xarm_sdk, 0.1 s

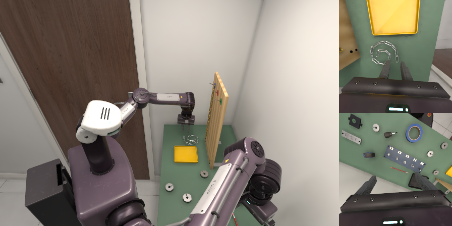R 400 -332 341, 0 0 -100, 0 100 0, 110. L 621 325 85, -1 0 -100, -79 62 0, 28. Base. Camera 62 -454 948, 39 70 -60, 87 -49 0
right.set_servo_cartesian([399.5, -331.7, 341.5, 180.0, -0.1, -180.0])
right.set_gripper_position(850)
left.set_servo_cartesian([621.2, 325.3, 84.8, 179.8, -0.3, -128.0])
left.set_gripper_position(216)
base.move(0.0, 0.0, 0.0)

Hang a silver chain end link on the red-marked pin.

right.set_servo_cartesian([399.6, -331.9, 341.5, 179.8, -0.1, -180.0])
left.set_servo_cartesian([630.0, 339.9, 49.8, 180.2, 0.2, -122.5])
base.move(-0.1, 0.0, 0.0)
